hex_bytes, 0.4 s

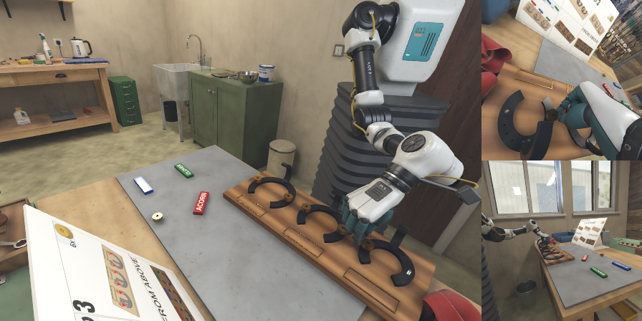R 286 393 356, -1 100 0, -93 -1 -36, 0, tips 11 42 124, 16 54 125, 6 43 74, -10 40 66, -21 39 59. Base. Camera 447, 2 50 87, 100 -5 0

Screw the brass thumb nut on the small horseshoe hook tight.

7EE80B7557F27FD80CD817FD7098097ED8E9809800800800800800800800800800800800800
